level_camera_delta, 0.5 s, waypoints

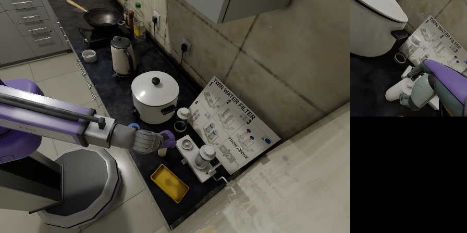R 27 700 312, 0 100 0, 76 0 65, 35, tips 15 20 122, 24 69 123, 6 69 123, -8 30 74, -17 31 65. Base. Camera 812, 10 83 56, 99 -12 0

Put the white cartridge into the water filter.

R551447516500482500485t503525493i498487497m500489496r500498493l500499493 B500500500
